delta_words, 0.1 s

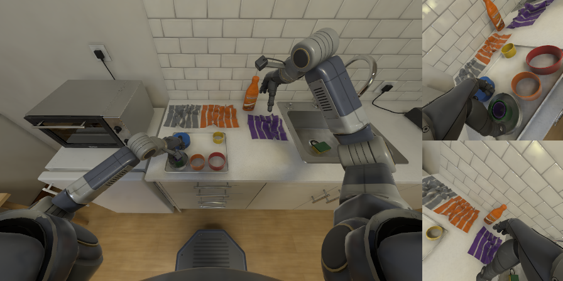R 215 330 468, 0 100 0, 0 0 100, 96, tips 15 -12 123, 21 106 124, 4 106 125, -13 107 122, -28 104 102. L -160 564 360, 0 100 0, -34 0 -94, 75, tips 15 -2 125, 24 -91 126, 7 -92 125, -10 -40 66, -22 -39 59. Base. Head 0 52. Camera 1540, 0 78 62, 100 0 0

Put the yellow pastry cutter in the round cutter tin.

R right 0 L right 20 up 9 away 13 tipaway 0 open 1t500500500i500500500m500500500r500500500l500500500 B500500500
